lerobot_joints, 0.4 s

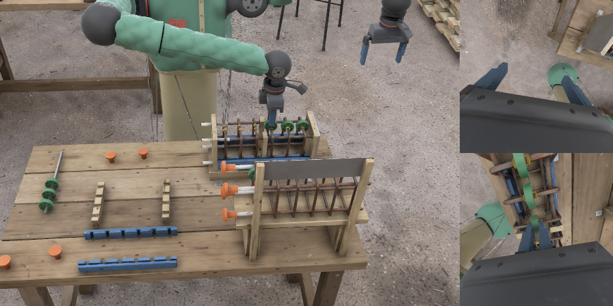R joints 110 5 -105 96 -71 75 -1, 663 233 192, 0 0 -100, 100 -5 0, 11. L joints 12 105 0 114 109 -95 23, 555 606 329, 0 0 -100, 0 -100 0, 110. Torso joints 610. Base. Camera 1837 -66 1154, -73 10 -68, 13 99 2
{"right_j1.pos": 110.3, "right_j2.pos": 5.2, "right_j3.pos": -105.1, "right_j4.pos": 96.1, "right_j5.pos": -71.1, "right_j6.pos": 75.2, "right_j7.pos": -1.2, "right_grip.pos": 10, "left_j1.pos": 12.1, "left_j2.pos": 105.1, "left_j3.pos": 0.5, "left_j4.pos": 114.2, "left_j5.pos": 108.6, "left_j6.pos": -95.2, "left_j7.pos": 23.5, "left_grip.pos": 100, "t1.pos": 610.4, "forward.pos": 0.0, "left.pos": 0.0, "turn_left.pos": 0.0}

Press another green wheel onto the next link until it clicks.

{"right_j1.pos": 109.8, "right_j2.pos": 5.1, "right_j3.pos": -105.5, "right_j4.pos": 96.1, "right_j5.pos": -71.7, "right_j6.pos": 74.8, "right_j7.pos": -1.0, "right_grip.pos": 0, "left_j1.pos": 12.1, "left_j2.pos": 105.2, "left_j3.pos": 0.5, "left_j4.pos": 114.2, "left_j5.pos": 108.6, "left_j6.pos": -95.2, "left_j7.pos": 23.5, "left_grip.pos": 100, "t1.pos": 610.4, "forward.pos": 0.0, "left.pos": 0.2, "turn_left.pos": 0.0}
